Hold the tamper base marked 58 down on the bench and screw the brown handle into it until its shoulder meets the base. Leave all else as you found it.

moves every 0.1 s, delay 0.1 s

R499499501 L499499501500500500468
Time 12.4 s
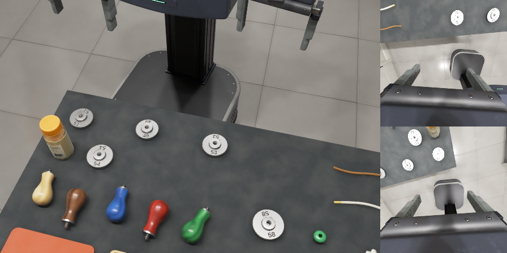C555 R450632404500600500409500541110e430543474 L538630390500600500409499541110e550537460

L499501491499498500500
L499504475499496500500
R500500501 L499508457498492500500
R500500501 L498512443497490500500
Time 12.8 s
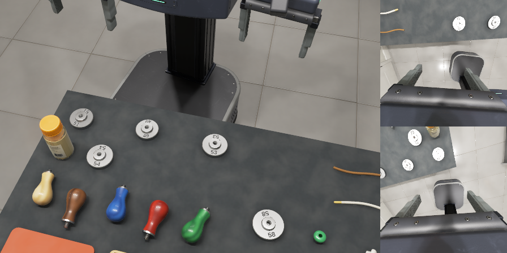C555 R450632404500600500409500541110e430543474 L537632380500600499407500536086e549539450

L497514437496489500500
L497516435496488500500
L498518435496488500500
L498519437496489500500
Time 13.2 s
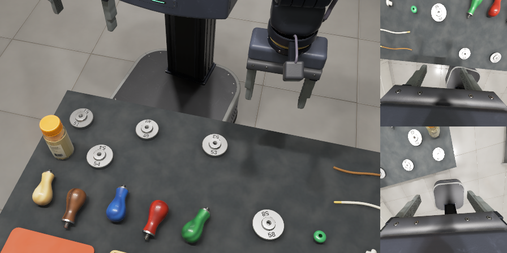C555 R450632404500600500409500541110e430543474 L536640352500600495402501519078e544550427

L498523438496489500500
L498527438496488500500
L498531447496489500500
L498535457496490501500
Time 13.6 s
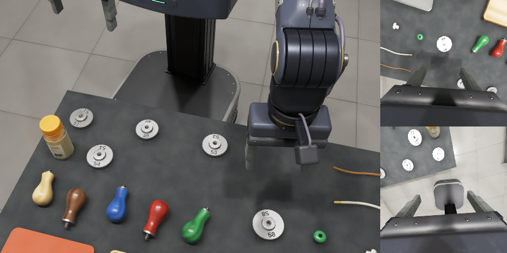C555 R450632404500600500409500541110e430543474 L535652327501600491400501503078e538569407

L498533472496492501500
L499527485497494500500
L500515495
L500505499499499500500
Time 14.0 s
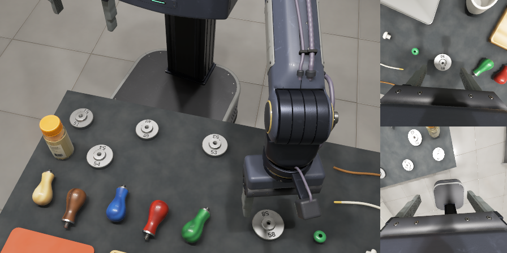C555 R450632404500600500409500541110e430543475 L535663318501599488400500494078e535580400

L500500501
hold
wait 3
L499497503
hold
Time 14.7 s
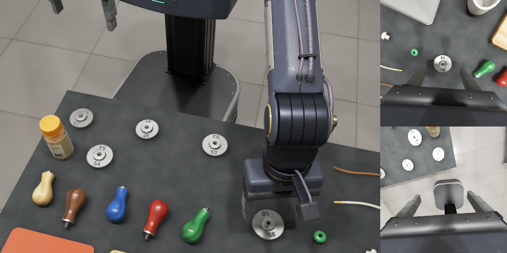C555 R450632404500600500409500541110e430543474 L535664318501599488400500494078e535580400

hold
hold
L500512501
L501525501
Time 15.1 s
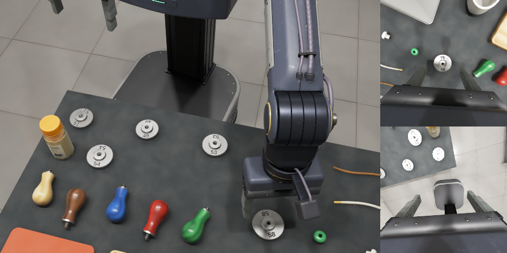C555 R450632404500600500409500541110e430543474 L535665318501599488400500494078e535580400

L502531501
L501527501
L500521502
L499514502
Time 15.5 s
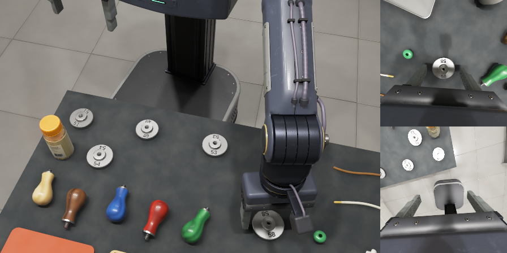C555 R450632404500600500409500541110e430543474 L535677318501599488400500494078e536586397

L500506502
hold
hold
L499499501500500500460
L499499501500500500460
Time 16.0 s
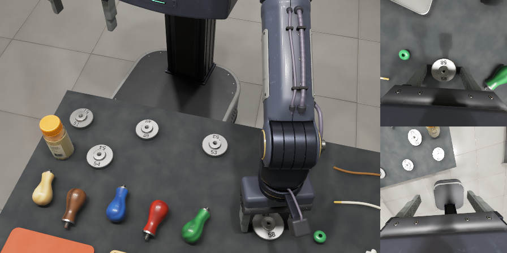C555 R450632404500600500409500541110e430543475 L535679319501599488400500494078e536587397

L499499501500500500460
hold
L500499501499500500460
L500499501499500500490
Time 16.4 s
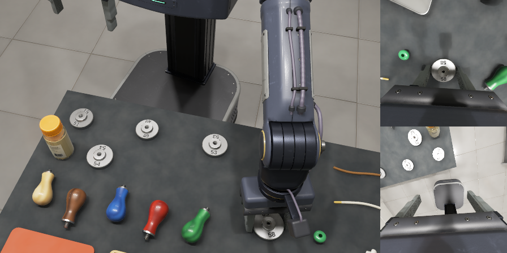C555 R450632404500600500409500541110e430543474 L535679318501599488400500494057e536587397

L500499502500500500490
L500499502500500500490
hold
hold
L499499501
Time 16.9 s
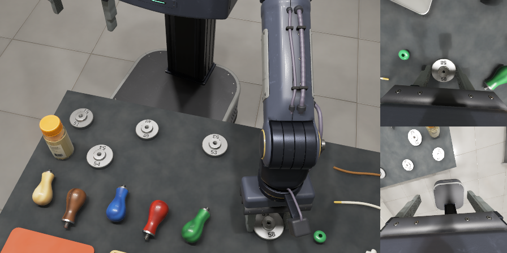C555 R450632404500600500409500541110e430543474 L535679319501599488400500494057e536587397

hold
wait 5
L498492507
L497486515
L496484526
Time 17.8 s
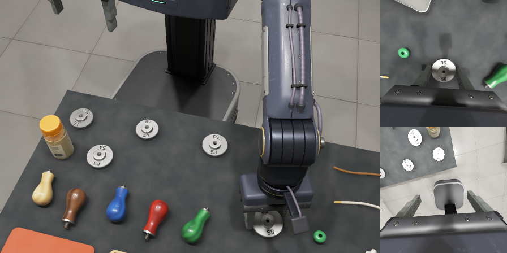C555 R450632404500600500409500541110e430543474 L535677321501599488400500494057e536583399

L495487535
L495492540
L494497540
L495503537
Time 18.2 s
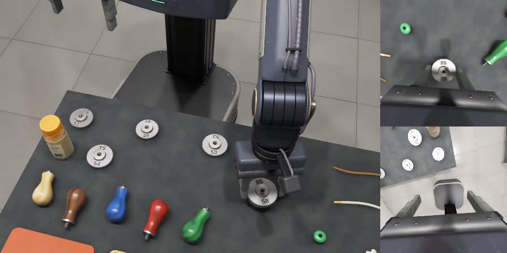C555 R450632404500600500409500541110e430543474 L533674337501599487400500494057e537568407

L495505531
L497507522
L498508514
L499507506
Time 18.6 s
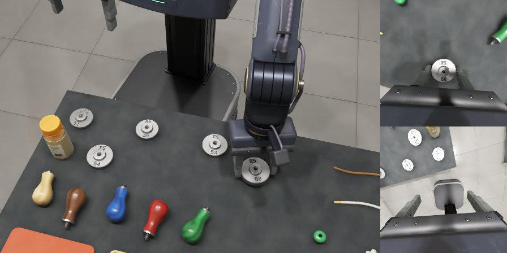C555 R450632404500600500409500541110e430543474 L531678346501599488400500494057e537565410

L499505502500500500521
hold
hold
hold
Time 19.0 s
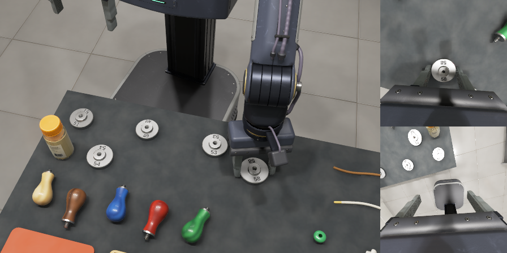C555 R450632404500600500409500541110e430543474 L531679346501599488400500494057e537565409

hold
hold
hold
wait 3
R500500498492501498460 L500484501
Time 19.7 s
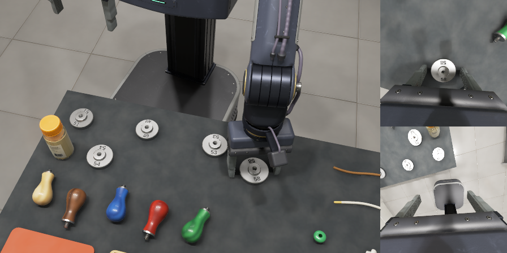C555 R450632404500600500409500541110e430543474 L531679346501599488400500494078e537565409

R501500494483502495460 L499470501
R502499492476503493460 L493462500499501500500
R503500489472504491460 L484463499499503500467
R503500487469504490460 L466465494499505500500
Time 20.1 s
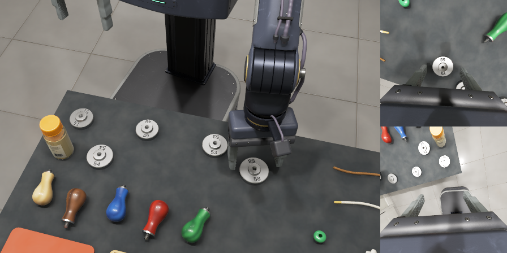C555 R451632400508595469412521542071e426538484 L528666346501599487400500496078e537559415

R502498487468504490464 L449468491499506500500
R502497488468504489500 L439474489499506500500
R504496490469503489500 L436482489499505500500
R504496491470502489500 L435489489498505500500e472510490
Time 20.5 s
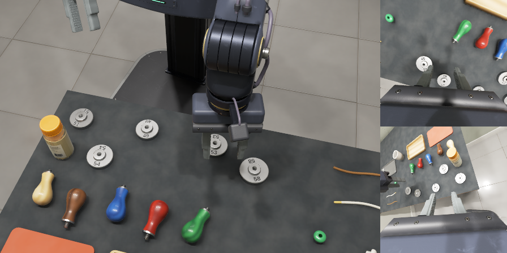C555 R452632395517573434418548532035e428536490 L508655342499599486400500503045e526557415

R503495490469502488500 L435493489498506500500e470514488
R502494490468502487500 L433497488498506501500
R501493492469502488500 L433500488498506501500
R501493493469502488500 L434504489498506500500
